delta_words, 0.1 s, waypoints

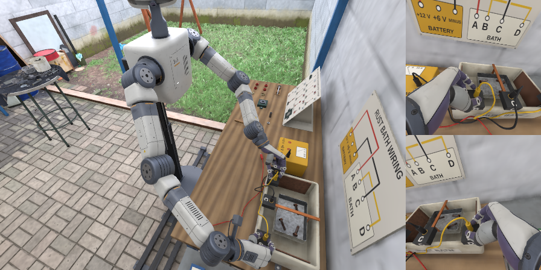R 177 739 223, 45 67 59, 79 1 -61, 8, tips 18 31 124, 16 63 125, 6 45 63, -11 43 56, -22 42 51. L 288 734 487, -10 70 -71, -99 0 13, 12, tips 17 -28 124, 15 -66 126, 7 -44 66, -10 -42 58, -22 -40 53. Base. Camera 891, -4 69 72, 100 5 0

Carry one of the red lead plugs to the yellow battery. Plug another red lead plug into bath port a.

R left 8 up 11 near 9 tipaway 0 open 3t498498500i500500500m500499506r500498505l501497504 L right 1 up 11 away 12 tipaway 0t499500500i500500500m499500503r500501505l501501504 B500500499
